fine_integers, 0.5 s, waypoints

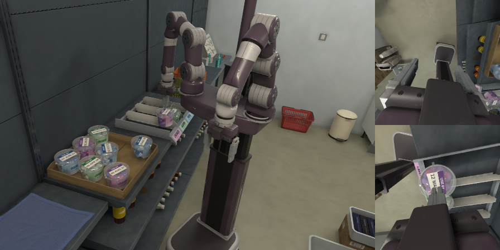R -3 -408 193, 0 0 -100, 36 -93 0, 3. L 397 198 342, 0 0 -100, 0 -100 0, 94. Base. Camera 1147 575 905, -72 -50 -49, -61 79 9
-328,-40761,19331,-30861,-5802,-75,276,39654,19807,34234,31407,-4,-13,9400,0,0,0

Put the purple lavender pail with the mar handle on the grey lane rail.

-328,-40761,16531,-30895,-5767,-28,0,39654,19807,34234,31412,-2,-14,9400,15,6,-1
